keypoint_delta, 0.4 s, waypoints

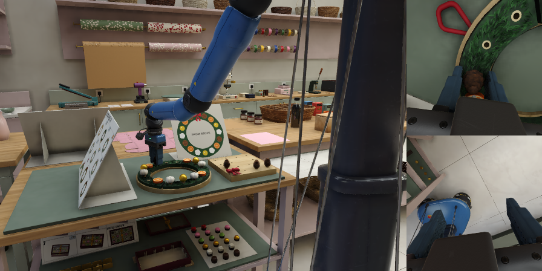R 710 255 1302, 0 100 0, 100 0 9, 94. L -215 406 1195, 0 100 0, 69 0 -72, 37. Base. Camera 466, 0 24 97, 100 1 0

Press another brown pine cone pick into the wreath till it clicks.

R500500500 L500493499504499497495499506 B500500500
